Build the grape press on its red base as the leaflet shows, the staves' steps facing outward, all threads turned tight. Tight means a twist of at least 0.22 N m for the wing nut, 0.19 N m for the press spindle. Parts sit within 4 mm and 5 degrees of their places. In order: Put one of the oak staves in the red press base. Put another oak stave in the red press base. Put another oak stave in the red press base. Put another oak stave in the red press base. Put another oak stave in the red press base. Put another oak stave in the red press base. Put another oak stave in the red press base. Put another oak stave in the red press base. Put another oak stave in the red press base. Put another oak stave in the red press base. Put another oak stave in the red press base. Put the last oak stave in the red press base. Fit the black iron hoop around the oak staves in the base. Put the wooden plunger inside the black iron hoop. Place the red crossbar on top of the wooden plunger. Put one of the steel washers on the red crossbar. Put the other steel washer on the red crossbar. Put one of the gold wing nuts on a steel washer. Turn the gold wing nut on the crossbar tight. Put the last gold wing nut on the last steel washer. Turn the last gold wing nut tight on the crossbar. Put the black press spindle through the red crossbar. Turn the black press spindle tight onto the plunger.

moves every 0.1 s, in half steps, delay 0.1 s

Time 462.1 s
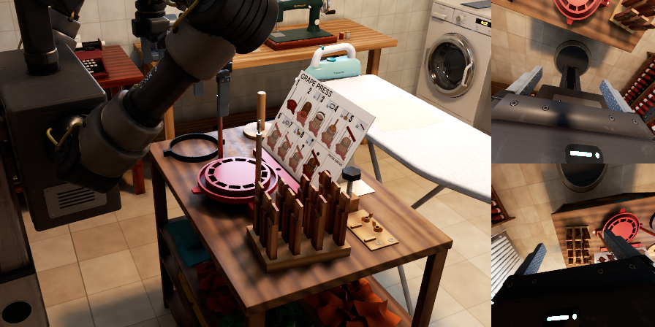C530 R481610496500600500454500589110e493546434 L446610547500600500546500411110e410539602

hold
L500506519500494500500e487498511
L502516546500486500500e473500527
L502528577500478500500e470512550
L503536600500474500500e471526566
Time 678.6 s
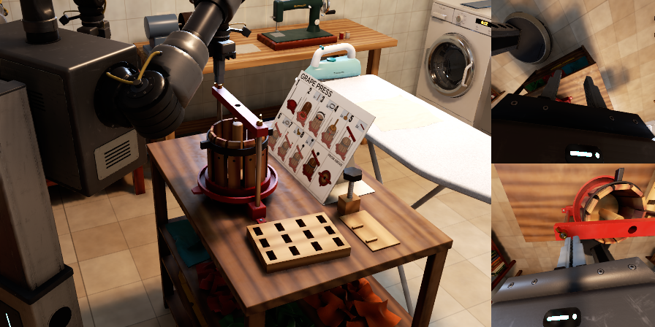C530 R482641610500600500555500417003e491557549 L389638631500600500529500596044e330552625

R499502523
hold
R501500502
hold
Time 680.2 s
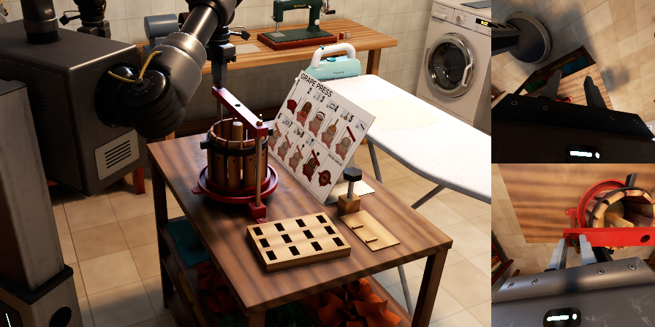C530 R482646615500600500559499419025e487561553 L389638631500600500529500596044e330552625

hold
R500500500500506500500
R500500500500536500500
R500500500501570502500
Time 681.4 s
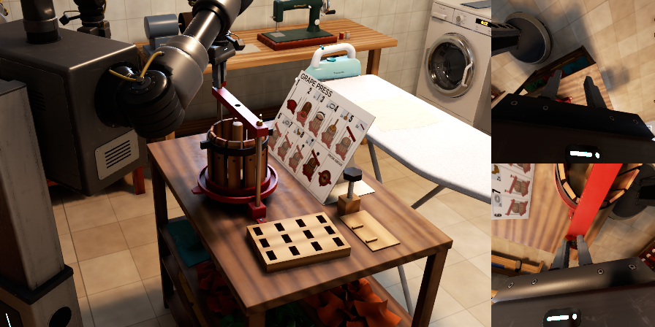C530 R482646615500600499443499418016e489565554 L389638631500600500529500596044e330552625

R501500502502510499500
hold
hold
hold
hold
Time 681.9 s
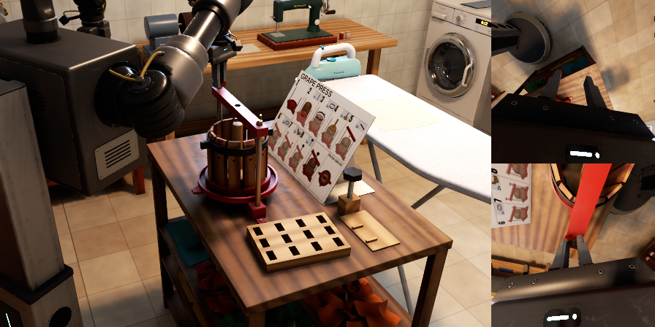C530 R482646615500600499439499421016e489565554 L389638631500600500529500596044e330552625

R500500500502530499500
R500500500502552499500e504500499
R501500502500546500500
hold
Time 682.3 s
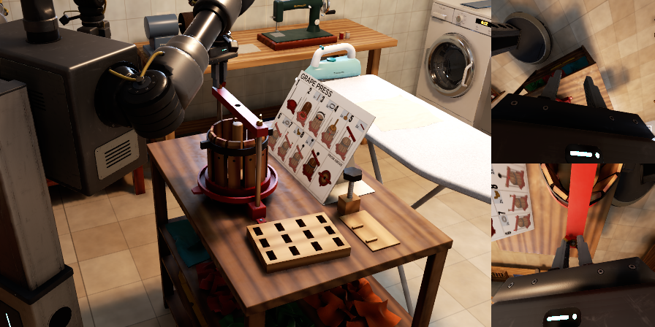C530 R482646615500600500425500434016e490566554 L389638631500600500529500596044e330552625

hold
hold
R501500502502494499500
R501500502502482499510
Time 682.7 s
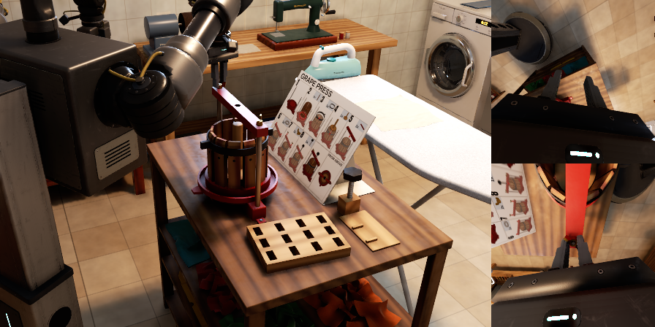C530 R482646615500600499423499436016e489566554 L389638631500600500529500596044e330552625

R500500500500484500500
R500500500500492500500
hold
R504496499500496500500
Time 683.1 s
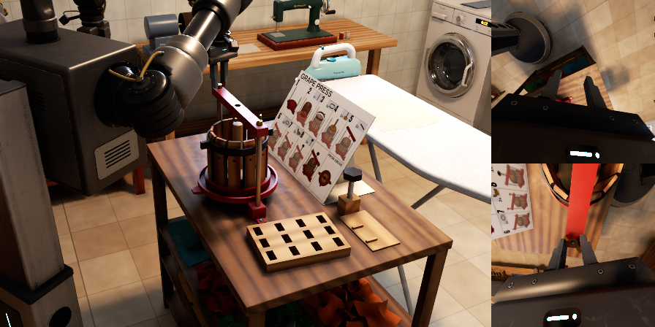C530 R482646615500600500429500430026e489565554 L389638631500600500529500596044e330552625

R516478491500486500500
R535464478500472500500
R569480459500448500500
R597510442500426500500e575472445
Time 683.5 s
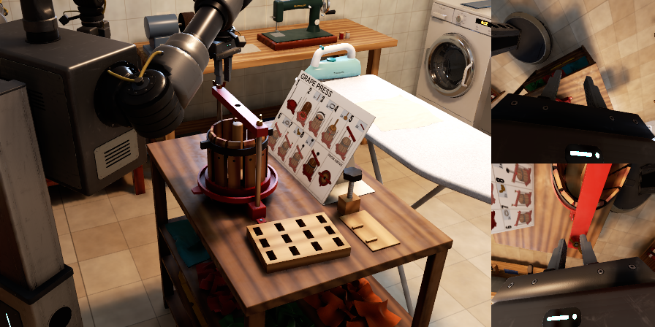C530 R486642612500600500439500420026e491562551 L389638631500600500529500596044e330552625

R611530433500414500500e584484440
R613536432500410500540e586502441
R610540436500410500500e587524445
R608544436500410500500e584536446
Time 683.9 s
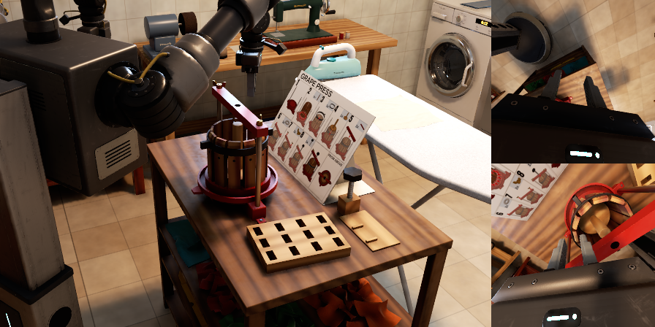C530 R508648599500600500495500400026e507559540 L389637631500600500529500596044e330552625

R604548437500412500500e576542448
R604550437500410500500e570544448
R606552437499410498500e563546448
R608552436499410498500e558548450
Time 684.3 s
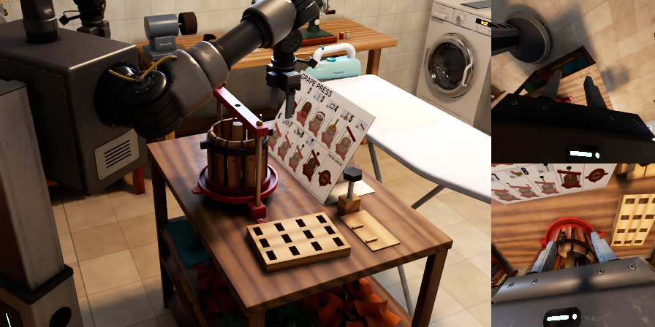C530 R530658587499600500555501416066e523567529 L389638631500600500529500596044e330552625

R606552437500410500500e551548450
R604552437500410500500e546548452
R603552435500410500500e538548456
R603550435499410498500e533548460
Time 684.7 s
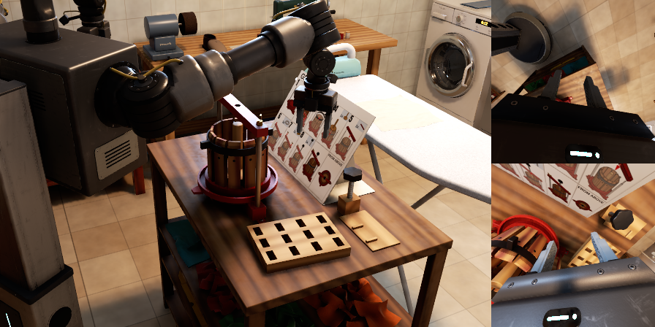C530 R551668574499600500593501464066e534577519 L389638631500600500529500596044e330552625

R605552433499408498500e528550468
R599552437500414500500e522552472
R578554450500432500500e517554482
R552550466500454500500e509550495
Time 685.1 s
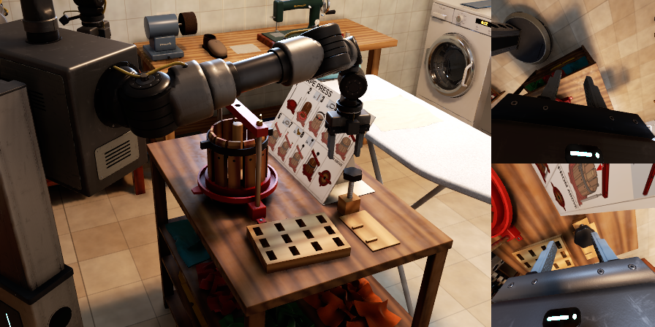C530 R572679561499600500597501524066e540587512 L389638631500600500529500596044e330552625

R524532484499476498500e504530499
R509512495499490498500
hold
R498498501
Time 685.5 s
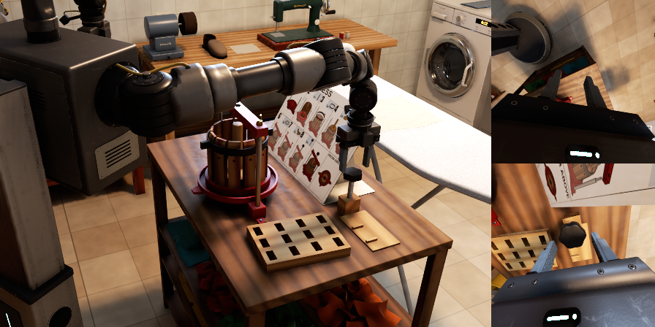C530 R577685558500600499592500539066e541594511 L389638631500600500529500596044e330552625

hold
R498510501
R499524503
R497536503
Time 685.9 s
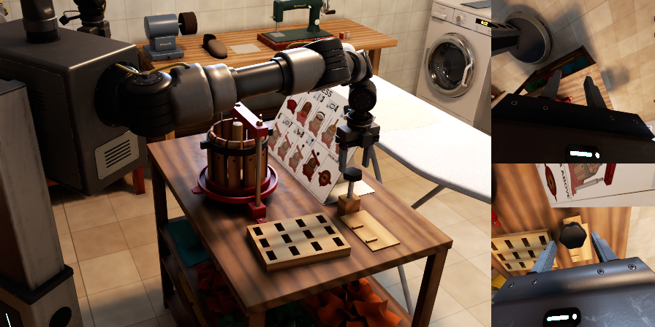C530 R576686558500600500592500539066e541594512 L389638631500600500529500596044e330552625

R499540503
R498544501
R500542500
R499530498
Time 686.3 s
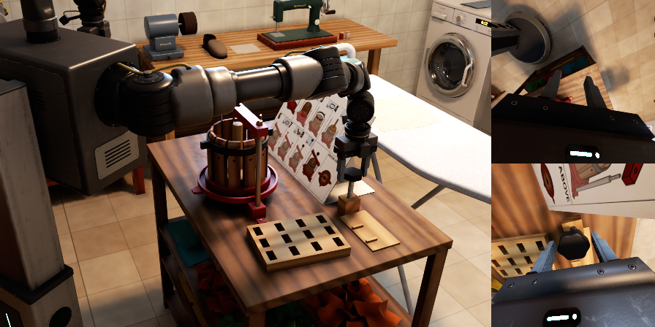C530 R576694558500600499592500538066e540599513 L389638631500600500529500596044e330552625

R500514500
R500502500502502499460
R498498501502500499460
R500498500500500500460
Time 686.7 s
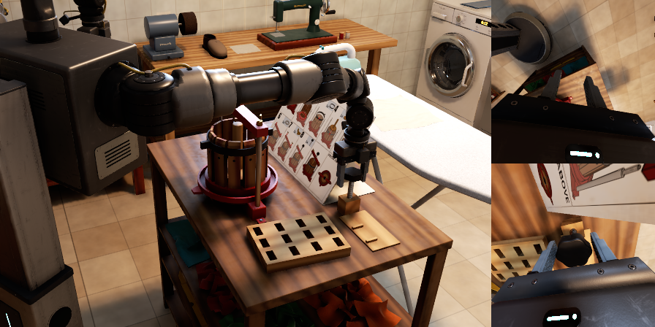C530 R576697558500600500593500538057e540602514 L389638631500600500529500596044e330552625

R500500500500500500490
R500488500500500500490
R500466500500500500490
R500448500
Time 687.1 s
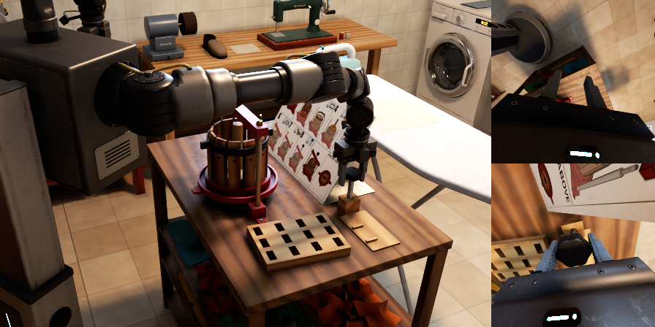C530 R576696558500600500592500538055e540602513 L389638631500600500529500596044e330552625

R499442498
R497438499
R498430501
R485424505500492500500
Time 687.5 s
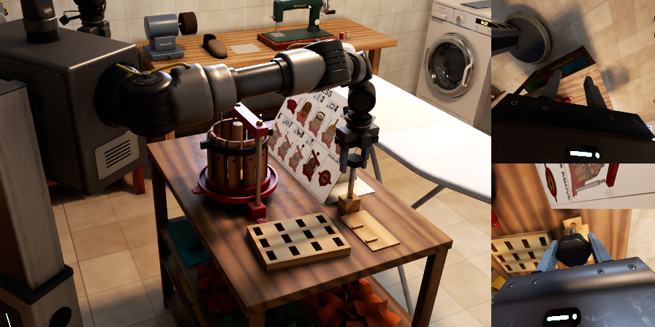C530 R576684558500600500592500538055e541594511 L389638631500600500529500596044e330552625

R462418512500478500500
R433416521500466500500
R414418526498454501500
R402424529499448503500
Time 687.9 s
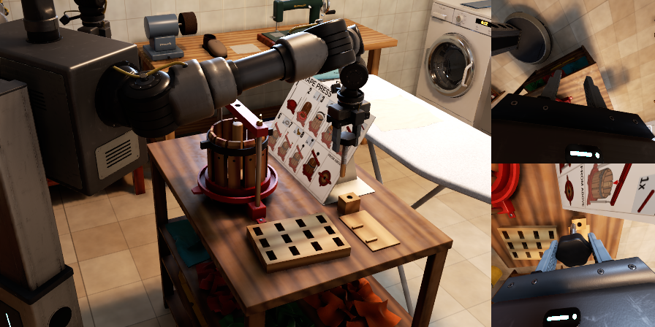C530 R567668561501600500585499553055e541583508 L389638631500600500529500596044e330552625

R399424532499446503500
R399426532500446500500e476438510
R399424532500446500500e466426517
R398426530499446503500e461428521
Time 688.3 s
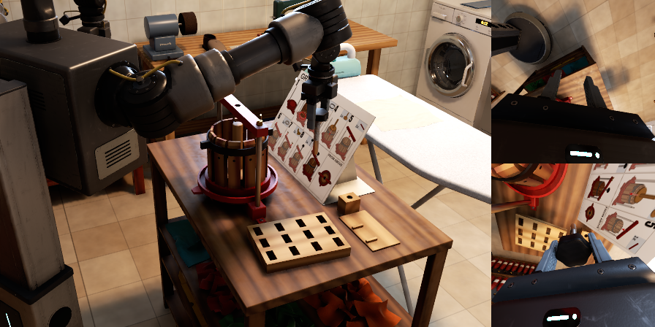C530 R547653567501600500559499581055e538571508 L389638631500600500529500596044e330552625

R397424533499446503500e457436524
R397424533500446500500e454436525
R399424532500446500500e443428525
R399424532501446502500e437430526
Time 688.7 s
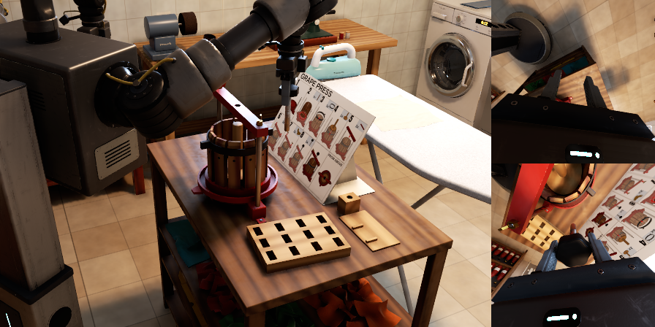C530 R527638574501600500525500597055e529557512 L389638631500600500529500596044e330552625

R398426530499446503500e435438527
R398430530498446501500
R397436531500446500500
R412462526500456500500
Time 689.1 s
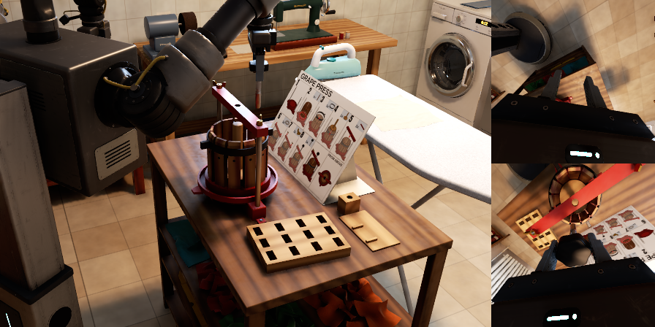C530 R507624580500600500487500599055e517544518 L389637631500600500529500596044e330552625

R438496518501470502500
R469516508501486502500
R490514501
hold
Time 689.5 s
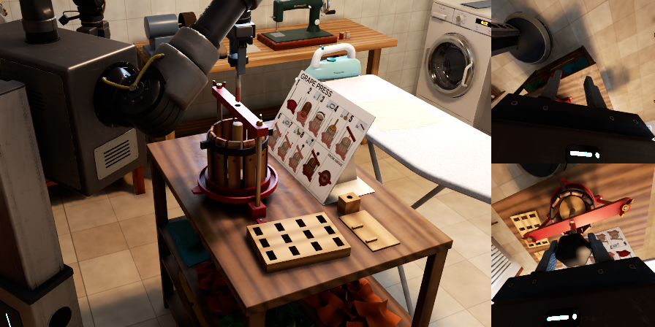C530 R495623583500600500469500595055e510541522 L389638631500600500529500596044e330552625

R501498497500500500500
hold
hold
hold
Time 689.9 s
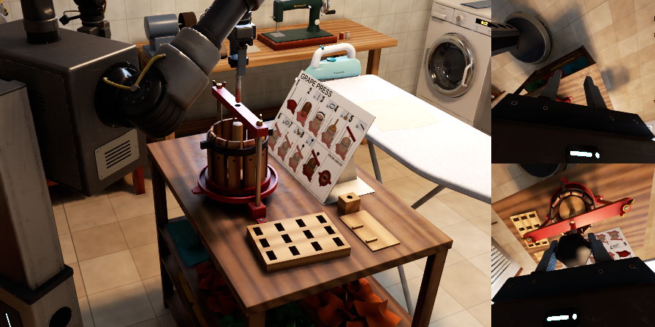C530 R495623583500600500469500595055e510541522 L389638631500600500529500596044e330552625

hold
R502500499
hold
hold
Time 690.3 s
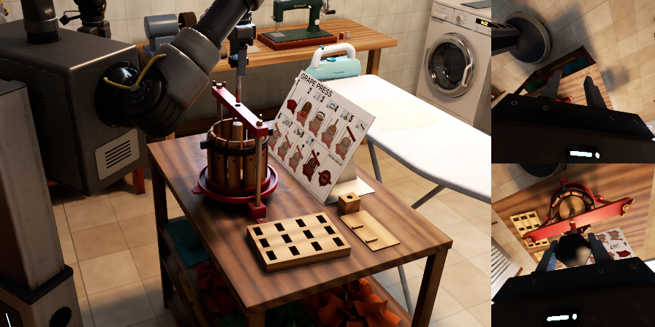C530 R496623583500600500469500595055e510541522 L389638631500600500529500596044e330552625

hold
R497504497
R496508493
R498510494
R499510498
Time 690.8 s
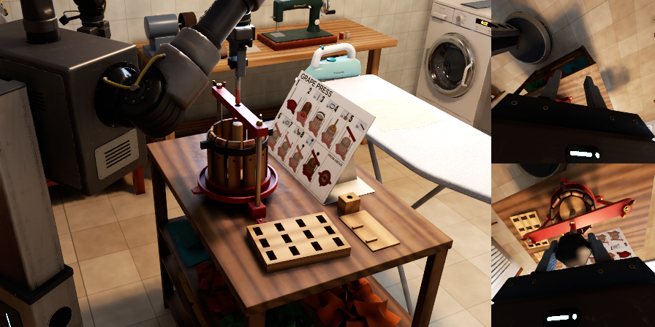C530 R495624582500600500469500595055e511542522 L389638631500600500529500596044e330552625

R500510500
R500510500
R499506498
hold
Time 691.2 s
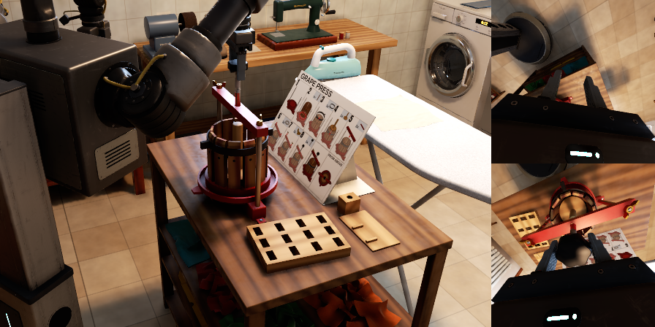C530 R495626582500600500469500595055e512543523 L389638631500600500529500596044e330552625

hold
hold
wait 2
R498498501
hold
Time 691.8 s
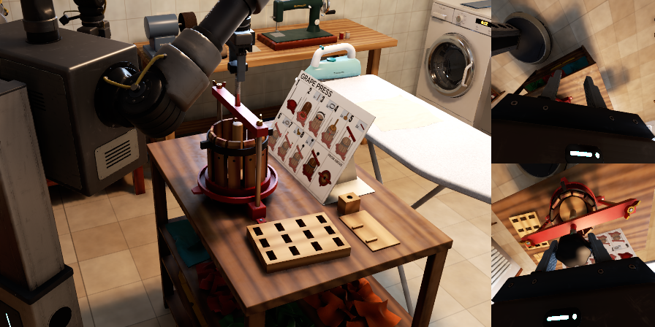C530 R495627582500600500469500595055e512543523 L389638631500600500529500596044e330552625

hold
hold
R497514499
R497528499
R499536498
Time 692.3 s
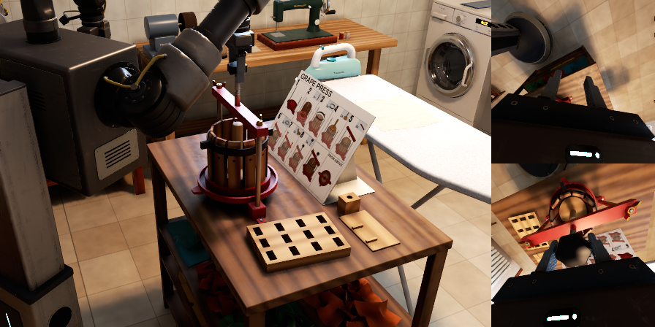C530 R495629582500600500469500595055e512544523 L389638631500600500529500596044e330552625

R500530500
R500524500
R499514498
R499506498
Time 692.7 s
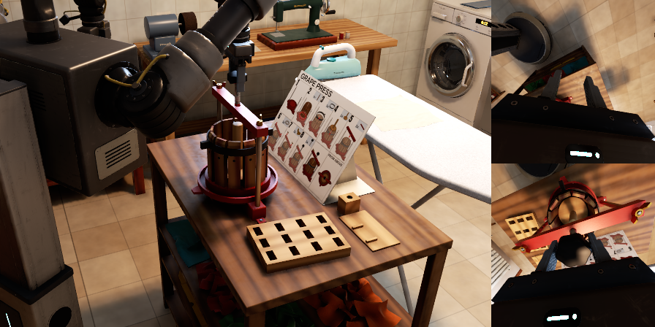C530 R495635582500600500469500595055e514547525 L389638631500600500529500596044e330552625

hold
hold
R497500499500548500500
R497502499500598500500
R497502499500628500500
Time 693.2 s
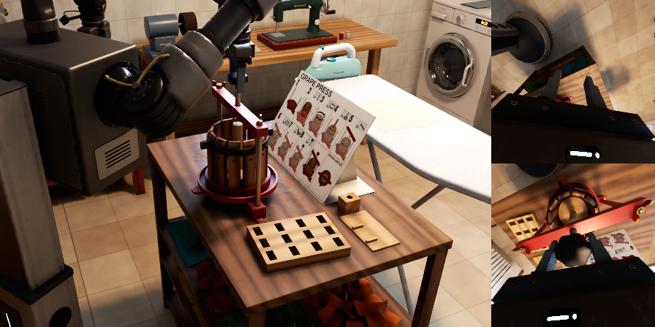C530 R495635582500600500479500598055e515548525 L389638631500600500529500596044e330552625

R497502499500630500500e503504501
R497502497500630500500
R497502497500630500500e502502499
R497502497500630500500e501498497
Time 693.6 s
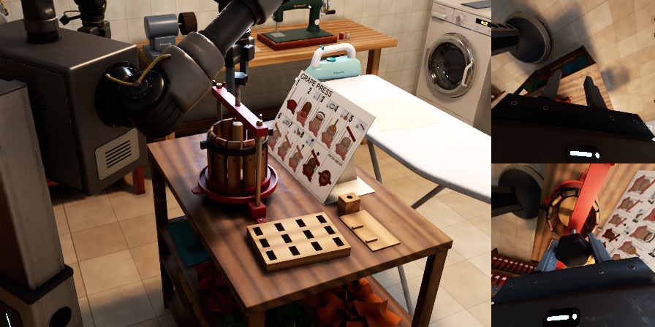C530 R495635583500600500562500578055e516550526 L389638631500600500529500596044e330552625

R497502497500630500500
R494502496500630500500e499498498
R494502496502630499500
R494502496500630500500e501500497
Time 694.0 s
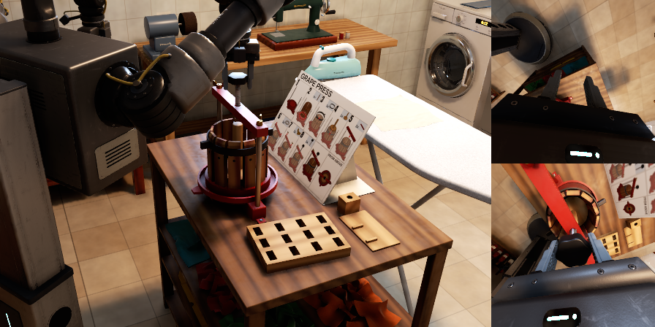C530 R495635583500600500600500500055e516551526 L389638631500600500529500596044e330552625

R494502496500628500500e500498500
R492502496500630500500
R492502496500630500500e500500500
R492502496501630502500e498500501
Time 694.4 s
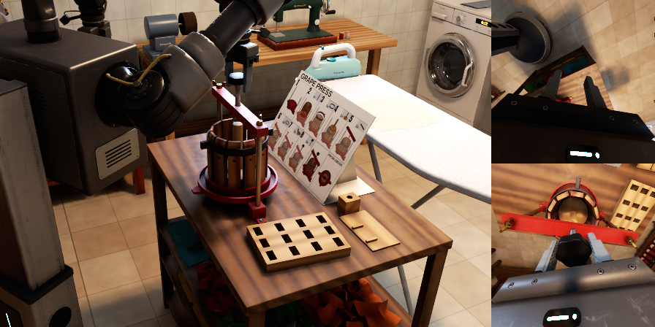C530 R496636583500600500562500422055e516551526 L389638631500600500529500596044e330552625

R491502497501628502500e497498499
R491502497501628502500e500502500
R491502499501628502500e505508503
R491502499501630502500e501502502
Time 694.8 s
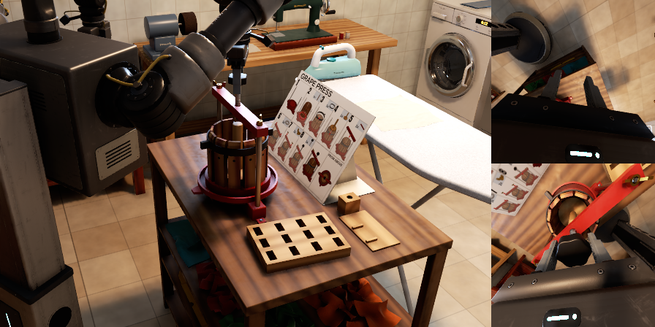C530 R496636582500600500478500402055e516550526 L389638631500600500529500596044e330552625

R492502501502628499500e503502501
R492502501500630500500e498498501
R492502501502630499500e500500500
R494502500502630499500e503506501
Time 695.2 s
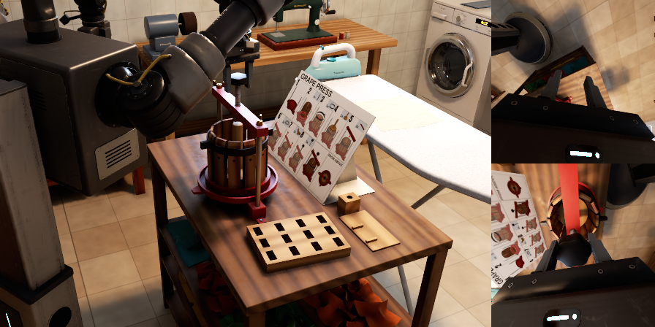C530 R496636582500600500410500457055e516551526 L389637631500600500529500596044e330552625

R494504502500618500510 L498500501
R494502502500578500508
R494502502500534500500
hold
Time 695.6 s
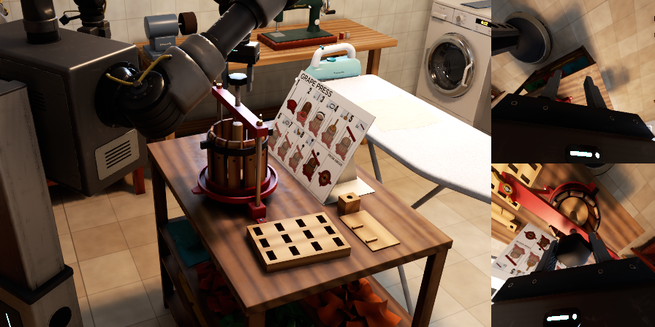C530 R495636582500600500405500532063e517553526 L389638631500600500529500596044e330552625

R500500500500492500500
R501500497500450500500 L502500499
R501500497500404500500e492482494
R501500497500378500500
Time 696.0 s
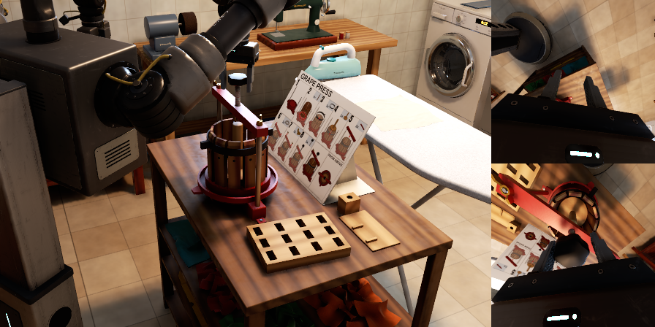C530 R495636582500600500403500523063e517553526 L389638631500600500529500596044e330552625

R500498500500374500500
R500498500500374500500e486478496
R500500500500372500500
R500500500500372500500
